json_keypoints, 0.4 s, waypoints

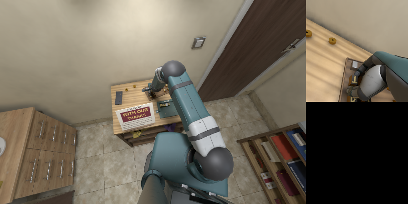R 533 358 26, -19 15 -97, 95 28 -14, 17, tips 15 25 124, 15 69 125, 6 44 74. Base. Head 14 63. Camera 1 188 950, 44 11 -89, 24 -97 0
{"arm": {"points": [555.1, 339.4, 142.1, 515.2, 352.3, 28.1, 550.3, 362.7, 23.0], "thumb": [15.0, 24.5, 124.3], "index": [15.3, 69.4, 125.4], "middle": [6.3, 43.7, 73.9]}, "base": [0.0, 0.0, 0.000], "head": [0.245, 1.104]}

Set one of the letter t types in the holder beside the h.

{"arm": {"points": [555.7, 339.2, 141.4, 519.2, 353.4, 27.0, 547.5, 361.8, 22.9], "thumb": [14.9, 29.5, 124.3], "index": [15.3, 64.4, 125.4], "middle": [6.2, 43.9, 74.0]}, "base": [-0.1, 0.0, 0.000], "head": [0.243, 1.103]}
